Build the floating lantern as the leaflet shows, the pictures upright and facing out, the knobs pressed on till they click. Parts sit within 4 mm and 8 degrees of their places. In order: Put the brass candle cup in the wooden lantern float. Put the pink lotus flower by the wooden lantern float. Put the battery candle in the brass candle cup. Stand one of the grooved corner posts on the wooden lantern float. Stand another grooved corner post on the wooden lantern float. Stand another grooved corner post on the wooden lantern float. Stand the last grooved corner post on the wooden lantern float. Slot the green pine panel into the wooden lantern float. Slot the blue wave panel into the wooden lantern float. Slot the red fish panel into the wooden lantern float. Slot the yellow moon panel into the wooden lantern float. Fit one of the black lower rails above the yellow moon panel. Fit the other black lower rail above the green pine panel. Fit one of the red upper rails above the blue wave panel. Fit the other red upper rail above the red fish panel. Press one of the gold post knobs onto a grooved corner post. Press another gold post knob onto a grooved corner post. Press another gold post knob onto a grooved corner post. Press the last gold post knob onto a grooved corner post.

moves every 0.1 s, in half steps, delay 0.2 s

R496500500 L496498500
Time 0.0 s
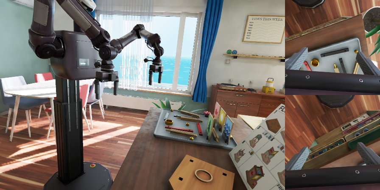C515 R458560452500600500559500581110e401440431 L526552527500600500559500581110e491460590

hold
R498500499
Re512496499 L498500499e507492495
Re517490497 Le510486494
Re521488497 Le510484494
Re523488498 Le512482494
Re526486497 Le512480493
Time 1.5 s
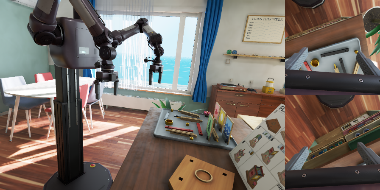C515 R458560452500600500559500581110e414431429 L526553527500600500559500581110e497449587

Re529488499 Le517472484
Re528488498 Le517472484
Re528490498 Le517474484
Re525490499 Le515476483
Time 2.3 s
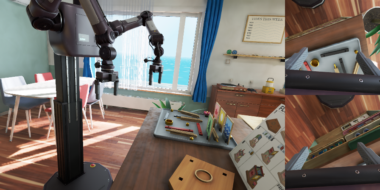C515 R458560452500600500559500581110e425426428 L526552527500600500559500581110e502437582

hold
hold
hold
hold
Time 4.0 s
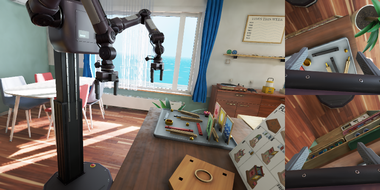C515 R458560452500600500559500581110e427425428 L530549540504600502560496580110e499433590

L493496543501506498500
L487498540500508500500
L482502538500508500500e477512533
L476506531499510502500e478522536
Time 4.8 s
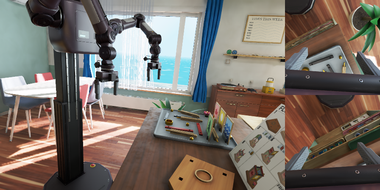C515 R458560452500600500559500581110e427425428 L525550556504600500569497572110e488439606

L456520486493524505500e492550521
L454522476493526505500e495554520
L453520469493530505500e501556512
L452518461490534506500e504554506
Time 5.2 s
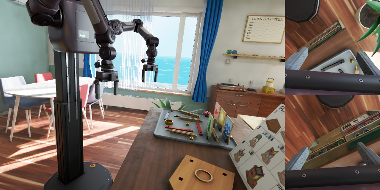C515 R458560452500600500559500581110e427425428 L516555554499600495581504559110e484447612

L453516455491536505500e507554503
L453514451492538503500e513552495
L454510449490540502500e517546488
L454506449490544502500e518544486
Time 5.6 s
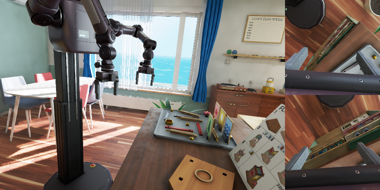C515 R458560452500600500559500581110e428425428 L506560545493599489593511535110e485458614

Re504504502 L459502451494544499500e522540482
L462500455495544497500e526534477
L461496452494552495500e533526469
L464496459496550494500e533518469
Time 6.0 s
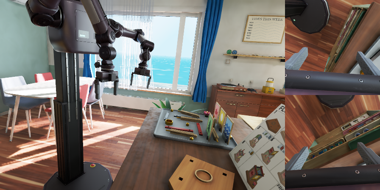C515 R458560452500600500559500581110e427425428 L498561535488598486599513505110e488466612

L470494466498546495500e530516470
L475494474499544493500e528508469
L481494480499542493500e526502468
L484492483502540492500e526500473
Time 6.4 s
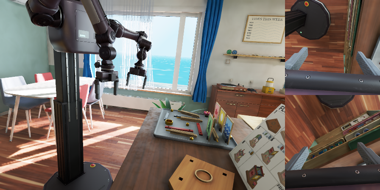C515 R458560452500600500559500581110e427425428 L491560526487599488594508466110e494471605

L486492489502536492500e523498471
L491492491503534490500e522492473
L494492495504532491500e522490473
L496492498504530491500e518488476
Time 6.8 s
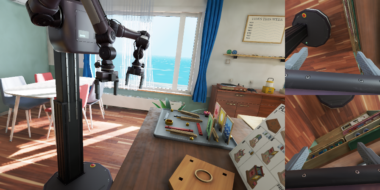C515 R458560452500600500559500581110e427425428 L488559523492599493578502438110e501470598

L498494499503526493500e515488478
L500494500503522493500
L499494502503520493500e510492483
L501494503503516495500
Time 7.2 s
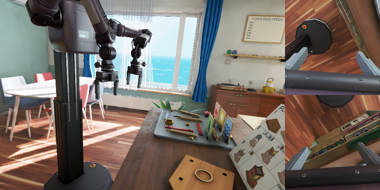C515 R458560452500600500559500581110e427425428 L488558523496600497564500423110e504468593

L499494502504512495500e511492487
L499496502504508497500
L500498500501504498500
hold
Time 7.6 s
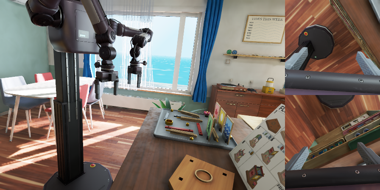C515 R458560452500600500559500581110e428425428 L489557523499600500556500417110e505467591

L496498500
hold
hold
hold
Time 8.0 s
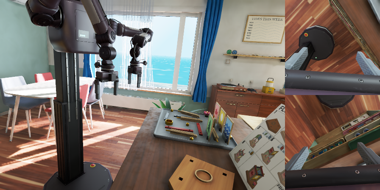C515 R458560452500600500559500581110e428425428 L489557523500600500555500417110e505466591

hold
L496498500
L494498499
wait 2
R475500479500522500460
R453502460500548500460e463514438
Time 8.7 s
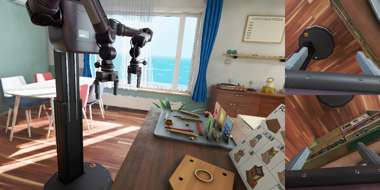C515 R458560452500600500559500581110e428425428 L489557523500600500555500417110e505466591

R446504452501560498460e449524420
R447504453501566498500e445526425
R450502456500570500500e442530430
R452502461500570500469e433542428
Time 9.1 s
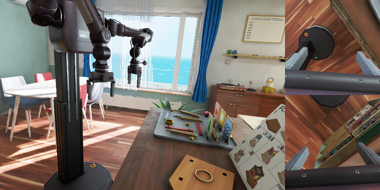C515 R451560445500600500580500560109e420427417 L489557523500600500555500417110e505467591

R453502464500568500500e420556426
R454504462499568502500e413562432
R455504460499568502500e410568443 Le501494494
R456502461500568500500e404568454
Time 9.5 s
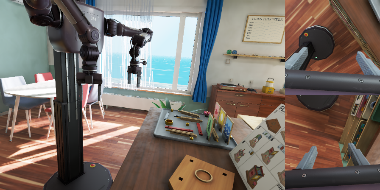C515 R439561435500600501600500504064e399439397 L489557523500600500555500417110e505467591

R456502461500570500500e404564465
R456502463500570500500e402566477
R456504463498568499500e408558489
R456504463498568499500e410552499
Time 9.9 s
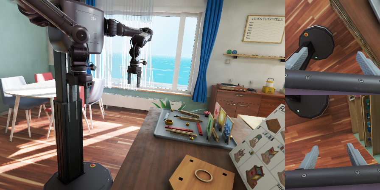C515 R431562427500600501591500458064e382450390 L488557523500600500555500417110e505465591

R455502460500568500500
R451502459499568502500
R452502457499568502500
R450504456500566500500
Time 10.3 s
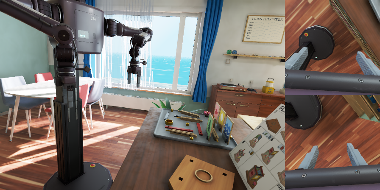C515 R421562419501600500557500418064e361461389 L488557523500600500555500417110e505466591

R451502459500554500500
R456502463500538500500
R475500479500518500500
R492500494
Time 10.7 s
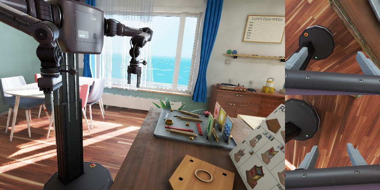C515 R409563408500600500508500400064e341464395 L488557523500600500555500417110e505466591

hold
hold
R498498504
hold
